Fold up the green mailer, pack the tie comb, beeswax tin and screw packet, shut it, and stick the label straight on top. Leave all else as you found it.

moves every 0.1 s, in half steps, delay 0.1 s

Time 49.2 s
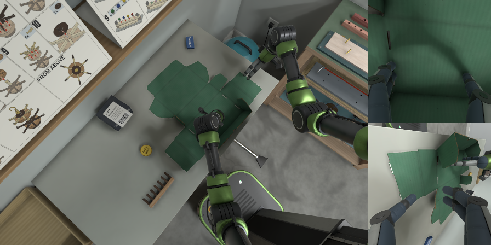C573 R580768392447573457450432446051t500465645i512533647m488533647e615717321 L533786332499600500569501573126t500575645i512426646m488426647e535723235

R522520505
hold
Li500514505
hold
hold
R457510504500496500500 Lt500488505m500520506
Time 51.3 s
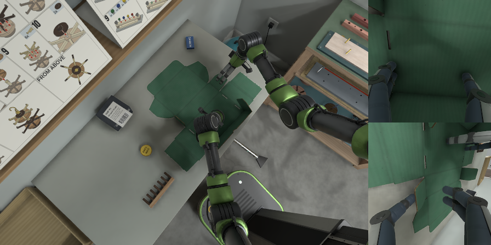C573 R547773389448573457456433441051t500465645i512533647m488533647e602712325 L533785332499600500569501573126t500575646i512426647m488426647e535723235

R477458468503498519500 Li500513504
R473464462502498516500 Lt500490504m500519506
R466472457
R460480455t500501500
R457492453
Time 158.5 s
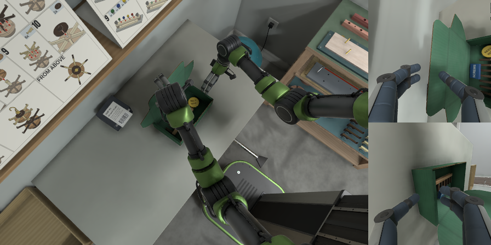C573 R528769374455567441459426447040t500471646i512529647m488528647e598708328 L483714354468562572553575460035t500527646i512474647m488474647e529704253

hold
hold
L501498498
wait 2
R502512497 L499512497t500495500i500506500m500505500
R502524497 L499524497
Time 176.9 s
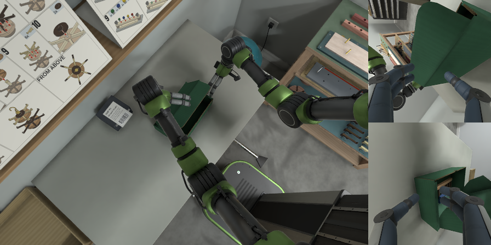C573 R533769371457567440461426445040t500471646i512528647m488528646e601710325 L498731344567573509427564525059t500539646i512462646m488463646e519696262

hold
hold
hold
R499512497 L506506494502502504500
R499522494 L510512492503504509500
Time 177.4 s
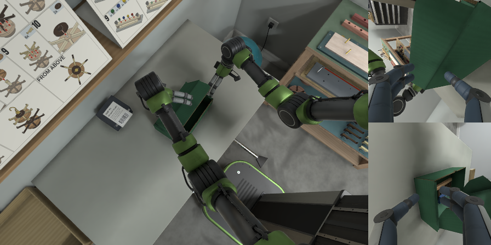C573 R533769371457567440461426445040t500471646i512528647m488528646e601710325 L499732345568573506428564527059t500539646i512462646m488463646e519694264

R499528494 L512518489504504512500
R500526496 L512518489504504512500
R501524498 L509514489
R501522498 L506508494501502506500
R501518498501500498500
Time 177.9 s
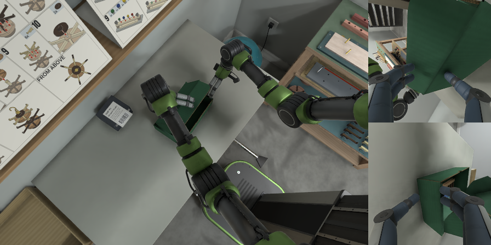C573 R532773370456567439462425446041t500471646i512529647m488529646e601710325 L500735344563577507425559530059t500539646i512462646m488463646e522697261

Ri500497500m500497500 Lt500501500
Ri500494500m500495500
Rm500493500 L499500497
R500510493i500491499m500492500
Ri500490499m500491500
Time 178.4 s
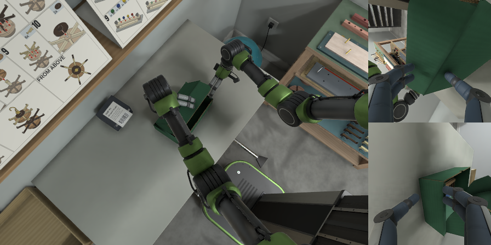C573 R533774371456566439462425446045t500471646i512534647m488533647e600709327 L501736344562578506424558530060t500539646i512462646m488463646e522698261

Ri500489499m500489500 L499500497501500503500
Ri500488499m500489499 L504506493505502515500
Ri500487499m500488499 L509514489509504530500
Rm500487499 L516520486513506539500
Ri500486498 L520522484515508547500
R500512493i500486498m500486498 L520526487516508549500
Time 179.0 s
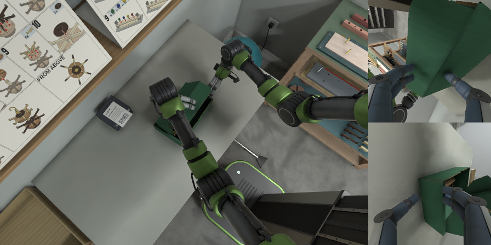C573 R533774371456566439462425446044t500471646i512532647m488532647e600709326 L501738342553584508419548533060t500540646i512462646m488463646e526701258

Ri500485498m500486498 L519530489518506550500
L516534489518504550500
Ri500485497m500485497 L514538490521502549500
Ri500484497 L513546491521502549500
Rm500485497 L509552494522502547500
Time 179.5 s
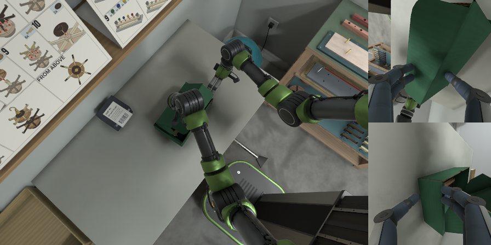C573 R532774371456566439462425446043t500471646i512531647m488531647e600709327 L504743340524596517410516539061t500540646i512461646m488463646e537709246

Ri500484497m500485497 L504560498520500543500
Ri500484497m500484497 L499564502518500538500i500503500
Ri500483497 L495570504516500531500
L495570504513500525500i500503501
Rm500484497 L505568496510500521500i500503501
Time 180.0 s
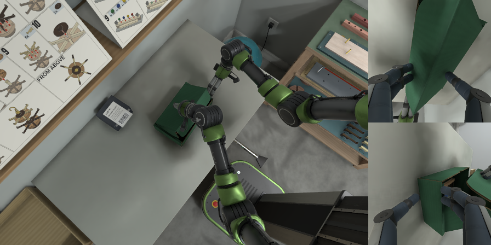C573 R532773371456566439462425446042t500471646i512530647m488530647e600709327 L505754340498596529409486540062t500540646i512460646m488460646e545713235

Ri500483497 L516560489508500517500m500503501
Rm500484496 L518546487506500513500t500497500i500503500
Ri500482496m500483496 Lt500493500i500505499m500506500
Lt500492499i500505499
Lt500491499i500504499m500506499
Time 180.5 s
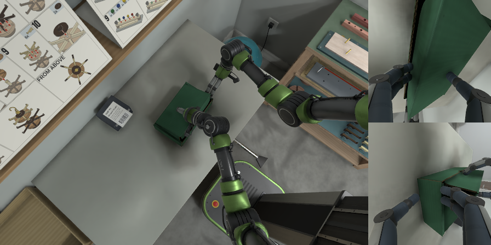C573 R532773371456566439462425446041t500471646i512529647m488529647e600709327 L506763339487593534412473539065t500542646i512461647m488458647e547715229

hold
Ri500482496m500483496
L501508498497498493500t500494500i500503500m500504500
L501504498490500482500t500498500i500501500m500501500
Ri500481496 L504500498484502469500t500501500i500499500m500499500
Rm500482496 L505500496479502458500t500501500i500498500m500499500
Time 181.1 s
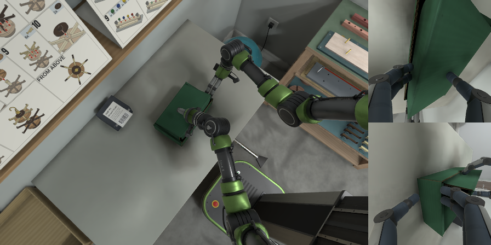C573 R532773371456566439463425446041t500471646i512529647m488529647e600709327 L507763339488593534412474539065t500542645i512461647m488458647e547715229

L505504496477502454500
L503510495478502453500m500501500
L501514498478502453500
L498516499478500453500t500496500
L497516501478498453500
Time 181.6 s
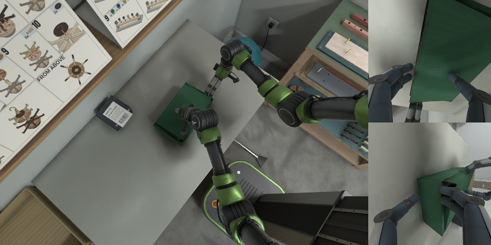C573 R532773371456566439463425446041t500471646i512529647m488529647e600709327 L508764338513597522409502542071t500546645i512459647m488458647e543713236

Ri500481495 L496514502481498459500t500495500
Rm500482495 L496510502487498468500
Ri500480495 L500512500491500477500t500497501
hold
Rm500482496
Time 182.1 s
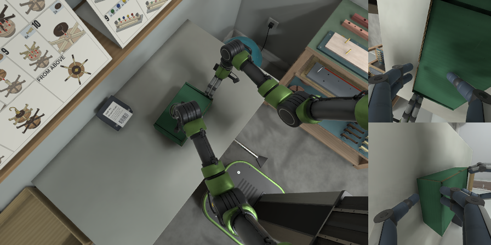C573 R532773370456566439463425446040t500471646i512528646m488528646e600709327 L507764338534593514412526540067t500543644i512459647m488458647e537709245

Ri500481496
hold
hold
R499482497508496498500t500501500i500494499m500494499 L507480497497498493500t500491501i500508500m500508500
R495450497515488503500t500505499i500495499m500495499 L503448495497492493500t500487501i500512500m500512500
R482432495531472511500t500506498 L487438494504470491500i500512500m500512500
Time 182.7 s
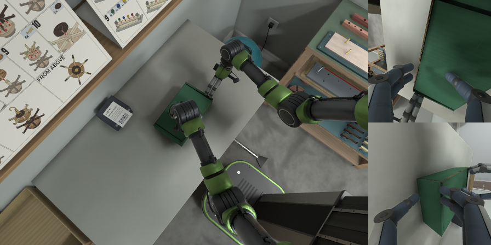C573 R532773370457567439463425445038t500471645i512527646m488527646e600709327 L507764338536592512413529540058t500538645i512463647m488462647e537709245

R471426493546458520500t500506499i500497500m500497500 L465442492512446489500t500488500i500512500m500512500
R464436486557446522500t500506499i500497500m500497500 L453470484518424487500t500492500i500507500
R459446483563438524500t500500501i500500501m500500501 L443488482522414488500t500495499i500503499m500503499
R456454484563436521500t500500501i500499500m500499500 L437498483525410487500t500497500i500504500m500504500
R454462487565434518500t500497502i500501501m500501501 L435502487526410488500t500498499i500503499m500502499
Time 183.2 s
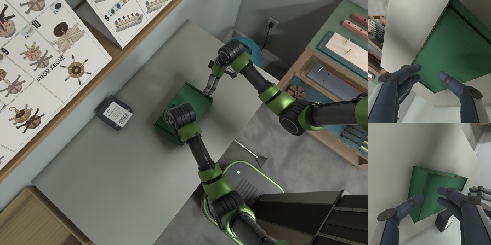C573 R526761370465579450491444417027t500478644i512523646m488522646e602712319 L500756337533588534406533507031t500524645i512476647m488475647e537711241

R454472490562432514500t500498501 L433502490528410489500t500494499i500505499m500505499
R453478489565432510500 L433502490528410490500t500499500i500501500m500501500
R451488488562432507500 L432500487531410489500t500497500i500503500m500503500
R452498486560434503500 L432498487533410490500t500501501i500501501m500502501
R462500490544450502500 L430500486535410489500t500498500i500502500m500502500
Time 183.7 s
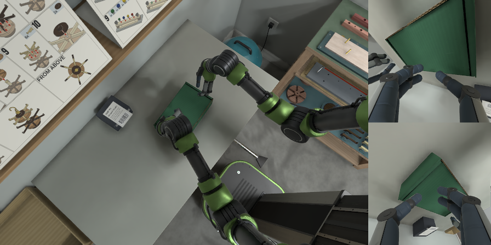C573 R518757368476593473535482408030t500476646i512523647m488523647e604713313 L487756336511577563419543461023t500520645i512480646m488479646e538713234

R478502493528470501500 L428502487535410489500t500501500i500499500
L428504487537410490500t500501500i500499500
L428506487537412490500
L429508488539412492500
L429510488540412490500
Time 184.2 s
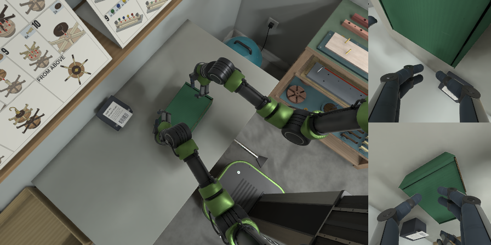C573 R514757368479596484551497414030t500476646i512523647m488523647e604714310 L472756335474561575454561435023t500521645i512480646m488480646e540714230

L429514488540412490500
L429516488540412490500
L431522489540414490500
L434526491543414489500
L439530494543414489500
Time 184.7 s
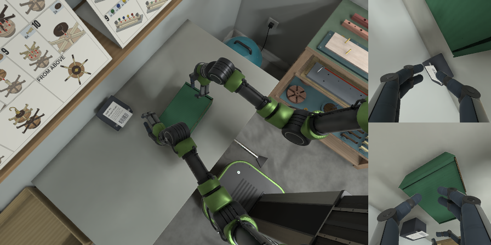C573 R514757368479596484551497414030t500476646i512523647m488523647e604714310 L458759333437546563496579439024t500521645i512480646m488480646e538713233

L444534495541412488500
L448536495539412487500
L454534494536416488500
L467524496527438491500
L483514496
